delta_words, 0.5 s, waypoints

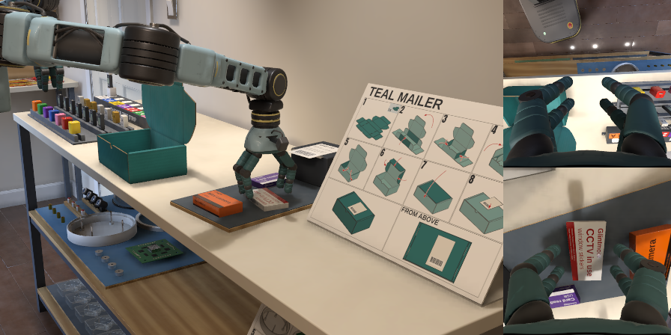R 27 412 1271, 0 100 0, -91 0 -41, 72, tips 18 -44 131, 19 44 131, -19 44 131, -19 -44 131. L -536 250 1665, 0 100 0, -49 0 87, 39, tips 18 28 131, 19 -28 131, -19 -27 131, -19 28 131. Base. Camera 1275, 0 28 96, 100 1 0

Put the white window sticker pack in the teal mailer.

R down 19 near 1 tipaway 0 close 8t500504500i500495500m500496500r500505500 L right 0 open 1t500500500i500500500m500500500r500500500 B500500500
